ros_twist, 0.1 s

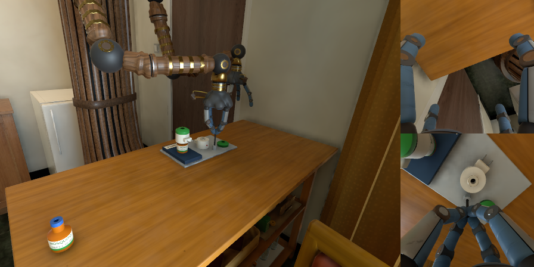R 645 -93 104, 0 0 -100, 49 87 0, 1, tips 0 -9 178, 10 0 179, 0 11 179, -10 0 179. L 599 306 156, 0 0 -100, 0 -100 0, 195, tips 0 110 179, 110 0 179, 0 -110 179, -110 0 179. Base. Camera 953 -932 427, -39 85 -36, 90 43 4

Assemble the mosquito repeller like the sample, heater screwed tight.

right_twist: {linear: {x: -0.010, y: -0.051, z: 0.099}, angular: {x: 0.00, y: 0.00, z: 0.00}}
right_gripper: {position: 0.000}
right_thumb: {thumb_x: 0.000, thumb_y: 0.000, thumb_z: 0.000}
right_index: {index_x: 0.000, index_y: 0.000, index_z: 0.000}
right_middle: {middle_x: 0.000, middle_y: 0.000, middle_z: 0.000}
right_ring: {ring_x: 0.000, ring_y: 0.000, ring_z: 0.000}
left_twist: {linear: {x: 0.000, y: 0.000, z: 0.000}, angular: {x: 0.00, y: 0.00, z: 0.00}}
left_gripper: {position: 0.195}
left_thumb: {thumb_x: 0.000, thumb_y: 0.000, thumb_z: 0.000}
left_index: {index_x: 0.000, index_y: 0.000, index_z: 0.000}
left_middle: {middle_x: 0.000, middle_y: 0.000, middle_z: 0.000}
left_ring: {ring_x: 0.000, ring_y: 0.000, ring_z: 0.000}
cmd_vel: {linear: {x: 0.000, y: 0.000}, angular: {z: 0.00}}
